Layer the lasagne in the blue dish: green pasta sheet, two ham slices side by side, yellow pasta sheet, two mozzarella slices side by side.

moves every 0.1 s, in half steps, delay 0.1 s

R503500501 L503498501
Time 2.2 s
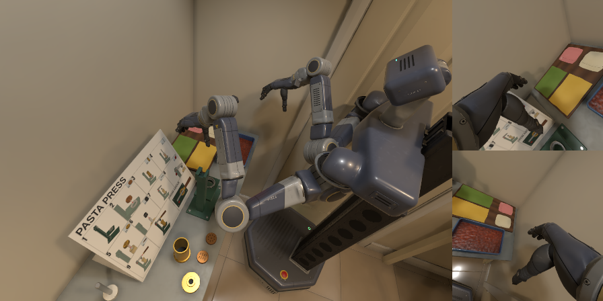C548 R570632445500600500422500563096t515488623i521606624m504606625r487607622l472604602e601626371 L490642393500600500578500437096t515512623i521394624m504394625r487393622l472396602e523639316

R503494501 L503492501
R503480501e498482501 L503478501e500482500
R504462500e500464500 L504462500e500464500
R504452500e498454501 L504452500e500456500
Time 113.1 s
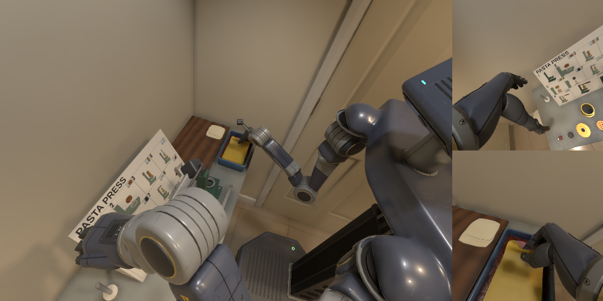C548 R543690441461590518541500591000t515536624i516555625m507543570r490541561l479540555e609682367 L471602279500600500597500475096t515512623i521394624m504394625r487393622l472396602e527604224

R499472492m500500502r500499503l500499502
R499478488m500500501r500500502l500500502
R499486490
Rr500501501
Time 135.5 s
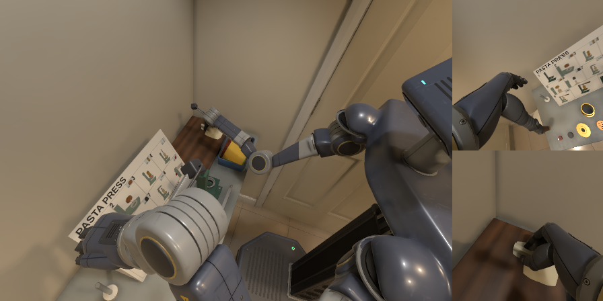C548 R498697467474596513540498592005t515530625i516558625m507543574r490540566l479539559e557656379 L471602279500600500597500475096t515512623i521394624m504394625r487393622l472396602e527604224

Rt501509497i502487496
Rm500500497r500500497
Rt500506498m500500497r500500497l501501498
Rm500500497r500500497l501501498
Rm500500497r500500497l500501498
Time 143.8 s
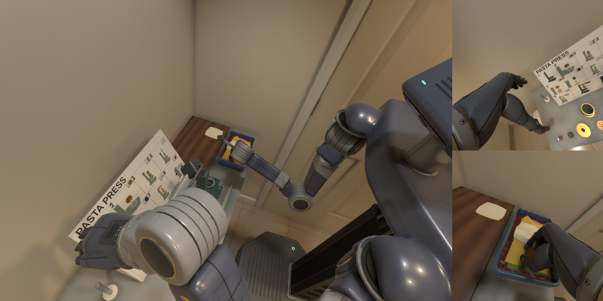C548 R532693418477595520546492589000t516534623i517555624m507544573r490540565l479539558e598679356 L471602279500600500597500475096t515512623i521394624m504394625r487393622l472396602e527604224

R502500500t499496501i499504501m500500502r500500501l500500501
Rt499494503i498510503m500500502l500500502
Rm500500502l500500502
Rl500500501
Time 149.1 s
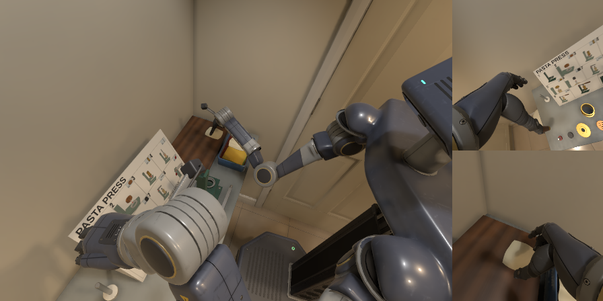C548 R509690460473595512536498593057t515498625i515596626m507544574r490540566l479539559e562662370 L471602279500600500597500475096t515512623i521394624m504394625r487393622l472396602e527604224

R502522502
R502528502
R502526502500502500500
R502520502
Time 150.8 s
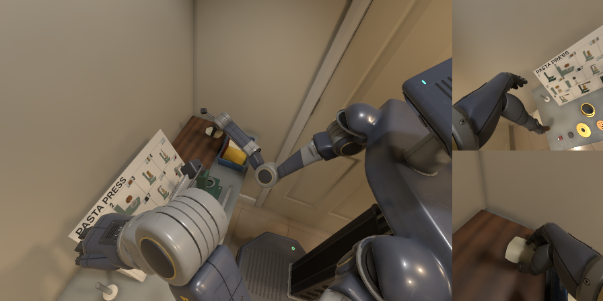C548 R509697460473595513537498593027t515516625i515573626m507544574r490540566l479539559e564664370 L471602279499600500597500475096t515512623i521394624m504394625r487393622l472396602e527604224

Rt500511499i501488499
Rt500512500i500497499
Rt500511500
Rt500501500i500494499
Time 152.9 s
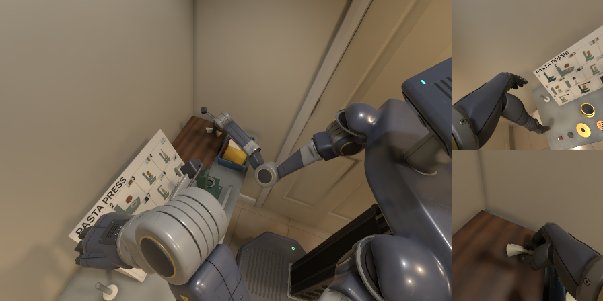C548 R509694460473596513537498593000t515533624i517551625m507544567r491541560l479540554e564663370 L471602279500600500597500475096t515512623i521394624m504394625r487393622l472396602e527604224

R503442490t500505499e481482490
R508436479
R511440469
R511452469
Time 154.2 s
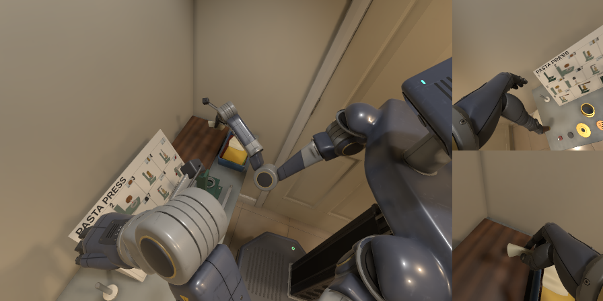C548 R512677451473596512537498593000t515534624i517551625m507543568r491541560l478540555e562661364 L471602279500600500597500475096t515512623i521394624m504394625r487393622l472396602e527604224

R543500451498496500500
R553500436498496500500
R563502427500496500500t500505499
R566502422500496500500t500506499i501494498m500501499l500500499e577540466
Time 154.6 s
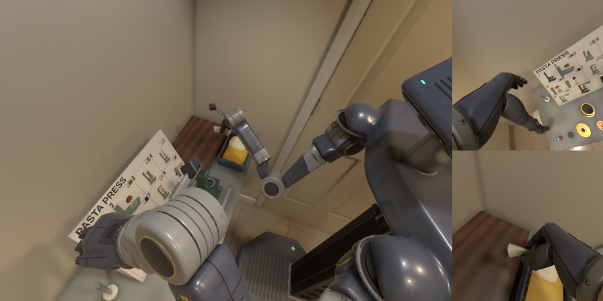C548 R520677442473596512535499594000t515534624i517551625m507543568r491541560l478540555e570667358 L471602279500600500597500475096t515512623i521394624m504394625r487393622l472396602e527604224

R566504422498496500500t500507498i501492497m500501498r499501499
R561510427t500508498i501491497m500501498r499501498l500501498
R547528447498498498500t501509498i502490497m500500497
R531544467t501510497i502489496m500500497r500501498l500501498
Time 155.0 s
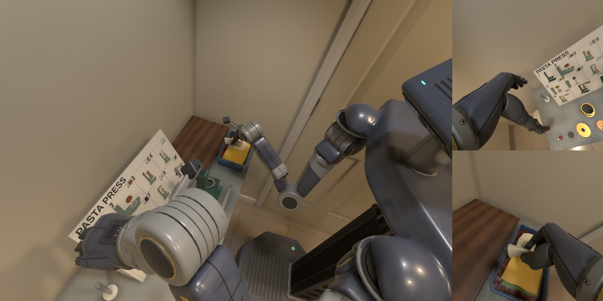C548 R533678425472595511533499594000t515535624i517552626m507545566r490542559l478540553e589676354 L471602279500600500597500475096t515512623i521394624m504394625r487393622l472396602e527604224

R514542484t501511497i502489496r500501498
R506530497i502489496
R504514500500500500500t500510497i501490496
R502504500t500506499i501493498
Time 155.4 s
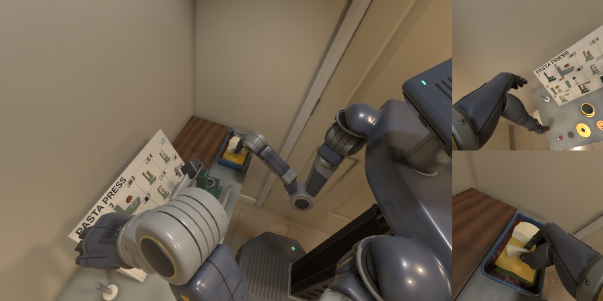C548 R537686420472596510532499595000t516534624i517551626m507545563r490543556l478541552e602680358 L471602279500600500597500474096t515512623i521394624m504394625r487393622l472396602e527604224

Ri501494498m500500502r500499502l501500501
Ri501494498m500500503l501499502
Rr500499503
Rm500500502l500499502
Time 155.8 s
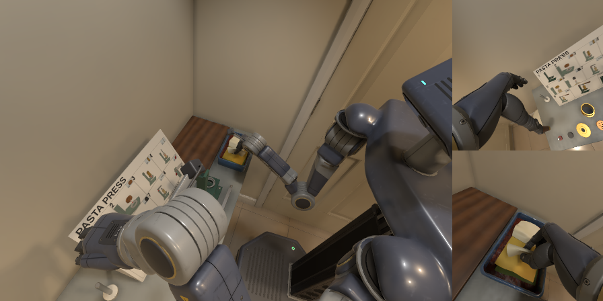C548 R537687420472595511532499595000t515535625i517552626m507544565r490542558l478541553e603680358 L471602279500600500597500475096t515512623i521394624m504394625r487393622l472396602e527604224

R502498502i501493498
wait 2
Ri501493498m500499501l501500500
Rt500501499i500499499r500500501l501500501
Rt500485501i499518502m500499504r500500502l501500502
Rt500469500i498536501m499500506r500500504l500500503
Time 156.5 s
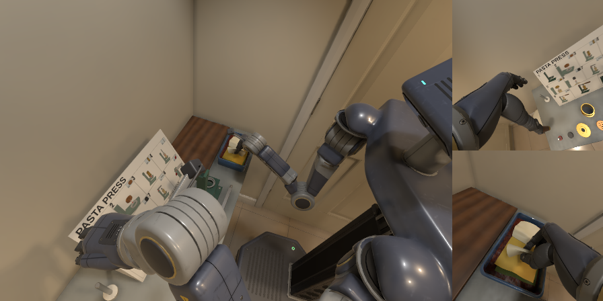C548 R537687420472595511532499595000t515533625i517551626m507543568r490541560l479540555e602680358 L471602279500600500597500475096t515512623i521394624m504394625r487393622l472396602e527604224

Rt500467499i499541500m499500506l500500503
Ri500528498
Rt500490499i500519496m500500501r500500502
Rl500500501
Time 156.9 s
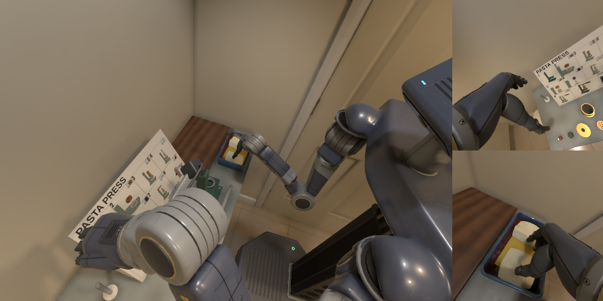C548 R537687420472595511532499595051t515500624i516588628m506543574r490541564l478540558e602680358 L471602279500600500597500475096t515512623i521394624m504394625r487393622l472396602e527604224

Rr500499501
Rr500499501l500499501
Ri500502498
hold
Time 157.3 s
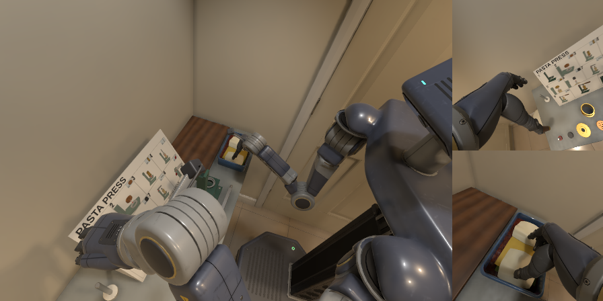C548 R537687420472595511532499595056t515498625i515594627m506543574r490540566l478539559e602680358 L471602279500600500597500475096t515512623i521394624m504394625r487393622l472396602e527604224

Rl501500500
hold
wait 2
R502498502
R502496502
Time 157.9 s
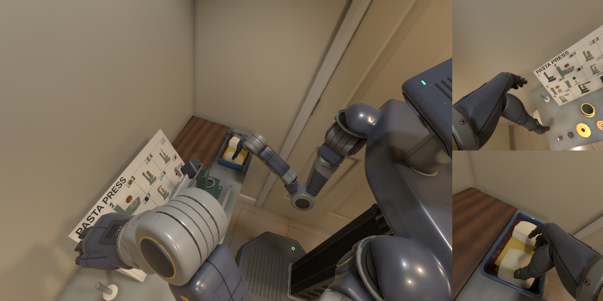C548 R537687420472595511532499595057t515498625i515596625m506543574r490540566l479539559e602680358 L471602279500600500597500475096t515512623i521394624m504394625r487393622l472396602e527604224

R502494500
R502490500
R502484502
R502480502
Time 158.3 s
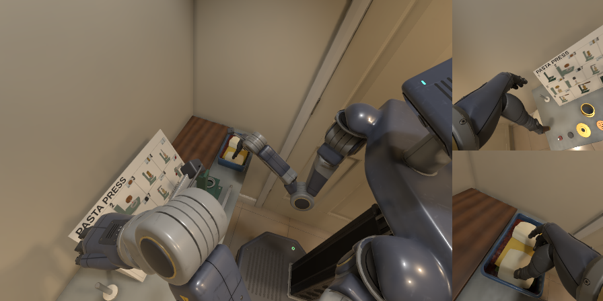C548 R537685420472595511532499595057t515498625i515596625m506543574r490540566l479539559e600679357 L471602279500600500597500475096t515512623i521394624m504394625r487393622l472396602e527604224

R502478500
R504478502
R502480502
R502488500
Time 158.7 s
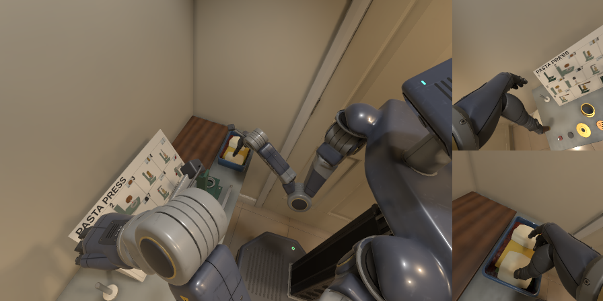C548 R537680420472596510532499595057t515498625i515596625m506543574r490540566l479539559e596678355 L471602279500600500597500475096t515512623i521394624m504394625r487393622l472396602e527604224

R502496500
hold
hold
R500508500487500505500
R500516498475500509500
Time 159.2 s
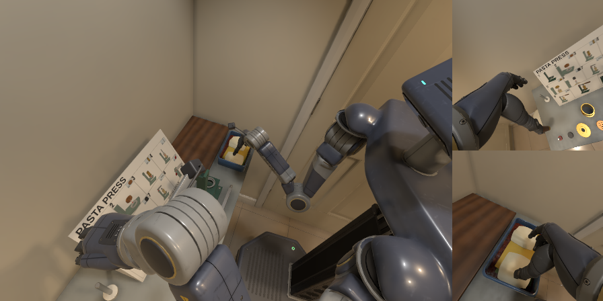C548 R537680420472595509532500595057t515498625i515596625m506543574r490540566l479539559e595678355 L471602279500600500597500475096t515512623i521394624m504394625r487393622l472396602e527604224

R500520496471500509500
R502520496471500509500
R502520496471500511500
R502520498473500509500
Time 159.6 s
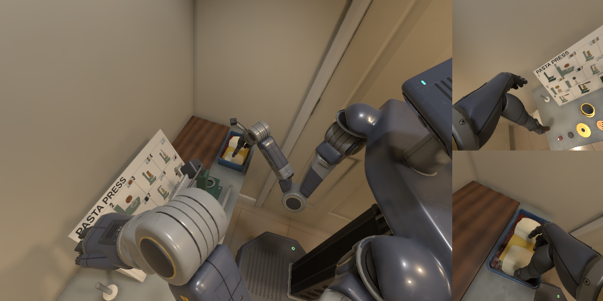C548 R536684418465593488531523592057t515498625i515596625m506543574r490540566l479539559e590676354 L471602279500600500597500475096t515512623i521394624m504394625r487393622l472396602e527604224

R500520498485500506500
R500518498494500503500
R502514500
R502510500
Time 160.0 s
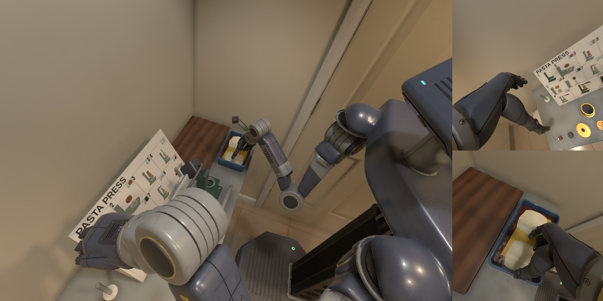C548 R536688417461590479530534589057t515498625i515596625m506543574r490540566l479539559e591676354 L471602279500600500597500475096t515512623i521394624m504394625r487393622l472396602e527604224

R502506496e503498494
R499502492
R499498488
R499500488
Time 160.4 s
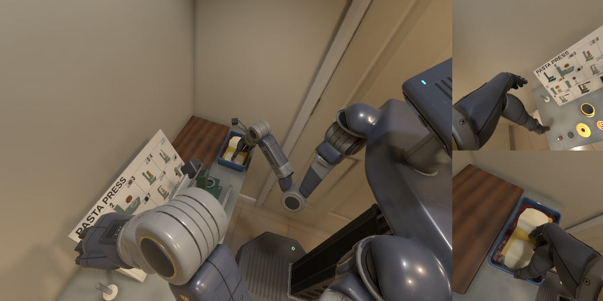C548 R535689416461590479530534589057t515498625i515596625m506543574r490540566l479539559e592676353 L471602279500600500597500475096t515512623i521394624m504394625r487393622l472396602e527604224

R499500494
hold
hold
R502500496
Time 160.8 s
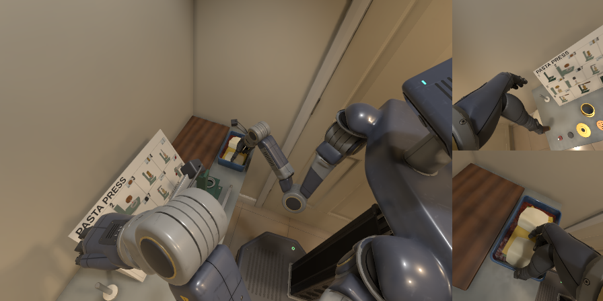C548 R535689415462590479530534589057t515498625i515596625m506543574r490540566l479539559e592676353 L471602279500600500597500475096t515512623i521394624m504394625r487393622l472396602e527604224

R499500494i499499501
R500500496
hold
R504500504
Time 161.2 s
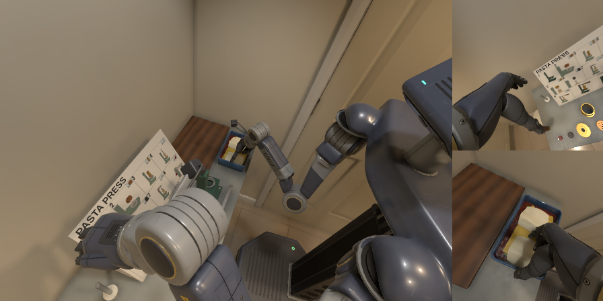C548 R535689414461590479530534589057t515498625i515597626m506543574r490540566l479539559e593677353 L471602279500600500597500475096t515512623i521394624m504394625r487393622l472396602e527604224

R505500510i500498500
R505500513500500500500
R505500512
R505498508
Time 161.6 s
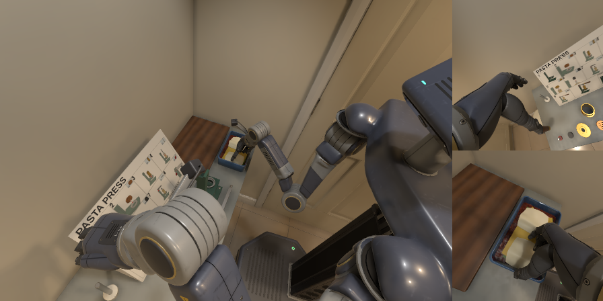C548 R535689416462590479530533589056t515498625i515594626m506543574r490540566l479539559e592676353 L471602279500600500597500475096t515512623i521394624m504394625r487393622l472396602e527604224

R504492504i500502500
R502482502
R502472502
R502470500
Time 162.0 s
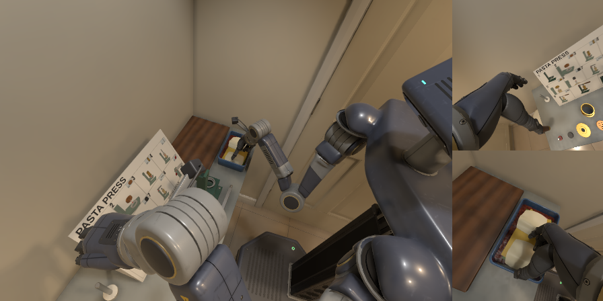C548 R536686416462590479530534589057t515498625i515596626m506543574r490540566l479539559e588675353 L471602279500600500597500475096t515512623i521394624m504394625r487393622l472396602e527604224

R502474500
R502484502
hold
hold
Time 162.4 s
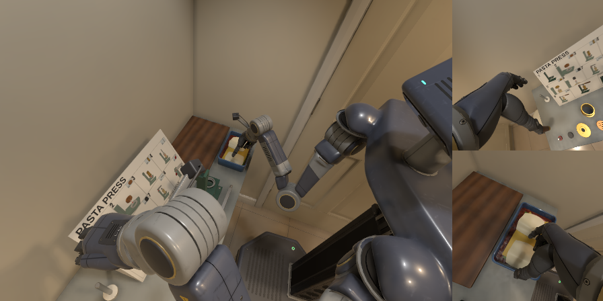C548 R535682416462590479530533589057t515498625i515596626m506543574r490540566l479539559e585674353 L471602279500600500597500475096t515512623i521394624m504394625r487393622l472396602e527604224

hold
R502478500504500500500
R500456500508500497500
R494438501512500495500e451472489
R484426502513500495500e433454475
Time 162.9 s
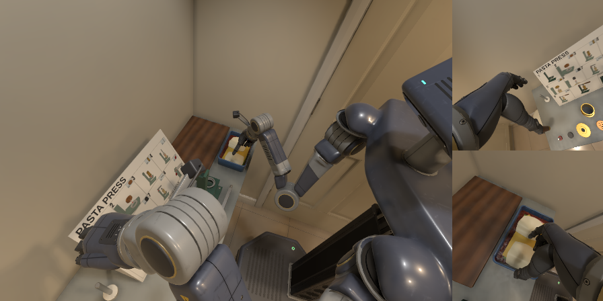C548 R535677416462591482531531590057t515498625i515596626m506543574r490540566l479539559e582672352 L471602279499600500597500475096t515512623i521394624m504394625r487393622l472396602e527604224

R470422505516500496500e423436460
R461424508517500494500e427426458
R457434509515500494500e445438476
R459448508512500497500e463460496
